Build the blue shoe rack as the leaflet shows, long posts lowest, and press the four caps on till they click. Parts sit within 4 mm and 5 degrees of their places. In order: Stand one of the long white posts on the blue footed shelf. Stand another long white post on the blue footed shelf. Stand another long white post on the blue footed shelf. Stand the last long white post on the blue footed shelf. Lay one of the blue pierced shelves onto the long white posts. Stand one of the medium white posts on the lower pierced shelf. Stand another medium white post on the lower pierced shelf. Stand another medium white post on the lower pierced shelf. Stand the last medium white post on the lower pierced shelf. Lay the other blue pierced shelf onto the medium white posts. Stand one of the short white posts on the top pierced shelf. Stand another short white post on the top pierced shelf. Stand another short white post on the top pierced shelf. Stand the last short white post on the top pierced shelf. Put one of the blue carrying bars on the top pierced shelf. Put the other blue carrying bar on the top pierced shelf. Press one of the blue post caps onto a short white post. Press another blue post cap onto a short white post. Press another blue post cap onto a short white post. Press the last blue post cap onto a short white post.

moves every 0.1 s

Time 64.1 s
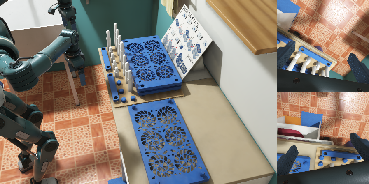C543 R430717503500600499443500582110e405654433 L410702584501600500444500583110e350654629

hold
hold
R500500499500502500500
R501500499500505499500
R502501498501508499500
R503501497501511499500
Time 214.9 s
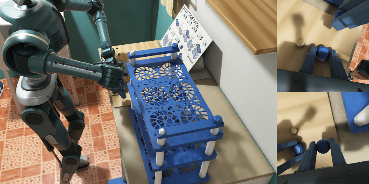C543 R480760522541591509522500402027e475671454 L477769537532574441412500453027e439691631

R492449502500503500500e503469496 L500491500
R491446502500504500500e502467498 L500486500
R491446502500504500500 L500481500500499500500
R490447501499504500500 L500477497500498500500
R491446500499504500500 L501472493500496500500
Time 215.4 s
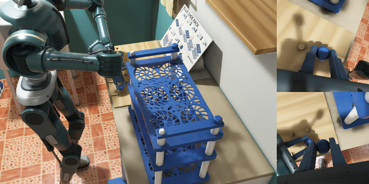C543 R476732523542591507516500401027e476655453 L477761536533574441412500452027e439687633

R493446496500504500500e495467493 L502469491500495500500
R496447489500505500500e492466486 L502467490500494500500
R500450481500505500500e488468477 L502465489500493500500
R503453474500505501500 L501464488500492500500
R507458467500505501500 L502465488500491500500
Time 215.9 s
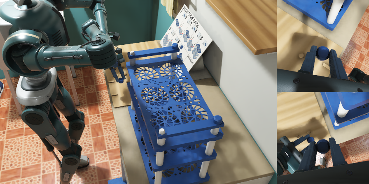C543 R474705516542591503508500400027e470639443 L478743531539574445419500442027e441685633

R510463461500506500500 L502465489500491500500
R513468457500506500500 L502465489500491500500
R515472455500505500500 L502465489500490500500e515493487
R516476453500505500500 L502466488500490500500e518491483
R517479451500506500500 L502465488500490500500e519489481
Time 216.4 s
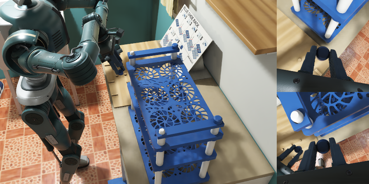C543 R481688493542591500498501400027e456636418 L479725526548574453430500429027e448682627

R518483450499506500500 L502465488500490500500e519489479
R519485450499506500500 L502465489500490500500e519488477
R519487450500506500500 L502465489500489500500e519487476
R520487449500506499500 L502465489500489500500e519484473
R519488449500505499500 L502465488500490500500
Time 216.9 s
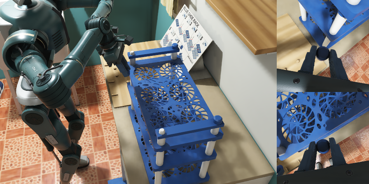C543 R491680467542591495487501401027e438642401 L480706520556574463445500417027e458675615

R519489449499505500500 L502466488500490500500
R519488449499505500500 L502465488500491500500
R519489449500505500500 L503466488500491500500
R519489448500505499500e483507492 L504466487500491500500
R519490448500505499500e486504494 L504467487500492500500
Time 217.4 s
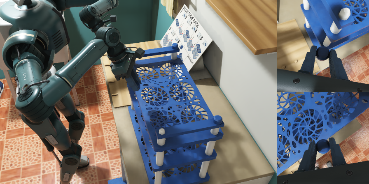C543 R501675440541591492479500402027e427648394 L481688513561574472459499409027e465665600

R519492448499504499500e490503496 L504470487501493500500
R519494449499504500500e495503498 L505474488500494500500e504472480
R517497452500503500500e495503498 L506479488500496500500e501469485
R515499456500503499500 L507482489500497499500e500475488
R513501463 L506485490500497500500e500485487
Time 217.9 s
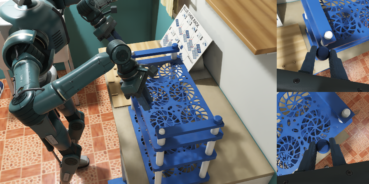C543 R510672414540591489473501404027e423649393 L484675507563574479468500405027e466651590

R510503470499502500500 L505487492e500491489
R507503478 L504491494500499500500e500494492
R505501485 L503494496e500497495
R503500492 L501496498
hold
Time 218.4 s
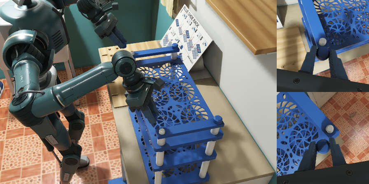C543 R514673403540591488471500404027e423650393 L485671504564575480471500404027e467648586

R500500500
hold
R501500499 L502501500
R507501493 L509502498500499500500
R513503487 L518503496
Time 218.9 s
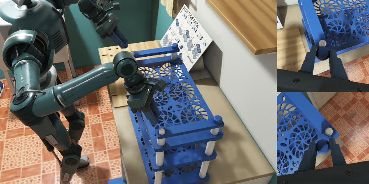C543 R516673401540591488471500404027e424649393 L488671504564574481471500404027e467649586

R516506483 L523506494
R515507484 L522509494
R509507490 L513509497
R503508496 L504507499
R500508499 L500508500
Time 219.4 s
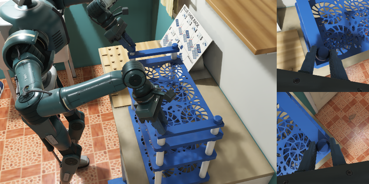C543 R521677396540591488471500404027e427649394 L495675502564574481471500404027e467651585

R500509500 L499510500
R500511500 L500511500
R500512500 L500511500
R499512500 L500511500
R500513500 L500512500
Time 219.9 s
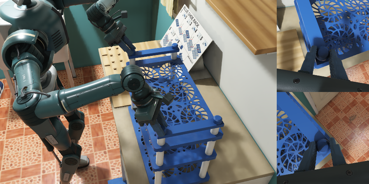C543 R520680396542590487471500404027e426650394 L495678502566573480471500404027e467653586

R501514500
L501512500
hold
hold
R501508499 L502508499
R501504499501500502521 L502504499501500503521
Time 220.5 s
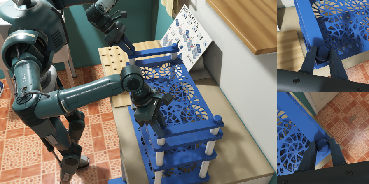C543 R520681396542590487471500404027e426651394 L495679502565573480471500404027e467654586

R501503499 L502503500501500503500
R501501500500500501500 L501502500
hold
hold
hold
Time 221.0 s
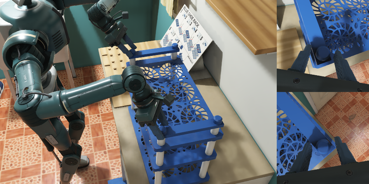C543 R521681396540591487471500404048e426651394 L495679501564575481471500404048e467654586

hold
R500499500
R500499500 L500499500
R500498500 L500498500
hold
R500499500 L500499500
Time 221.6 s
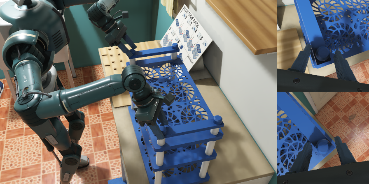C543 R520681396540591487471500404048e426650394 L495679502564575481471500404048e467653586

R500498500 L500498500
R499493500 L498494501
R497487501 L495488501
R492482500 L491482500
R488480498 L488478498
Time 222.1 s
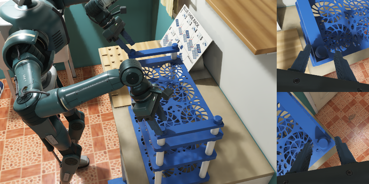C543 R518675396541591487471500404048e426650394 L492673502564574481471500404048e467650585

R483482495 L482478495
R479484494 L478480493e497479490
R478486493 L478484493e496476492
R480487495 L481488494e496479494
R484490496 L486492496e496484495
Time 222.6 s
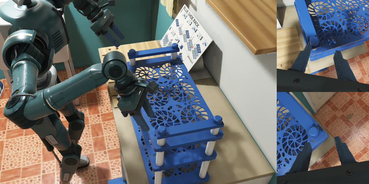C543 R508666393541590487471500404048e420651392 L482664499564574481471500404048e465640581

R488494497 L491494497e497488498
R494497498 L495497498e498493499
L498499499
hold
hold
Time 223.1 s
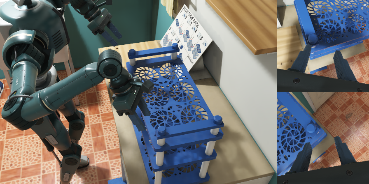C543 R506665392540591487471500404048e418651391 L480663498564575481471500404048e464637580

hold
hold
hold
hold
hold
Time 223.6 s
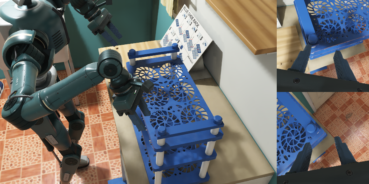C543 R506665392540591487471500404048e418651391 L480663498564575481471500404048e464637580

hold
hold
hold
hold
hold
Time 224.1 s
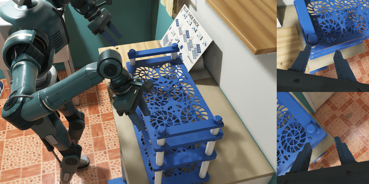C543 R506665392540591487471500404048e418651391 L480663498564575481471500404048e464637580

done
